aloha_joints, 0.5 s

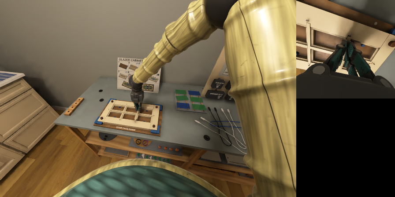R joints 135 -16 44 101 -33 -41 60, 577 253 64, 0 0 -100, 16 -99 0, 7. Torso joints 625. Base. Camera 129 27 619, 69 23 -68, 32 -95 0
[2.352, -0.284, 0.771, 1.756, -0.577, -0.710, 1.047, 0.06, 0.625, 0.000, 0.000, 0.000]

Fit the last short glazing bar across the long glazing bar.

[2.338, -0.292, 0.761, 1.753, -0.577, -0.701, 1.045, 0.00, 0.625, 0.000, 0.000, 0.000]
